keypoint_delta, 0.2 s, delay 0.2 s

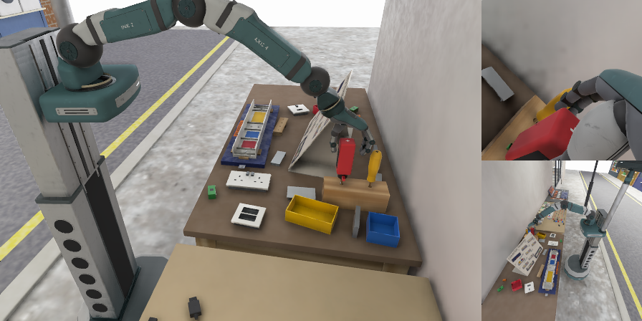R 300 490 808, 1 100 0, 99 -1 -15, 64, tips 15 7 124, 24 86 126, 7 86 125. Base. Camera 688, -2 54 84, 100 3 0

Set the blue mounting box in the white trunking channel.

R462438505469500504532499495t500482499i500518499m500519500 B500500500
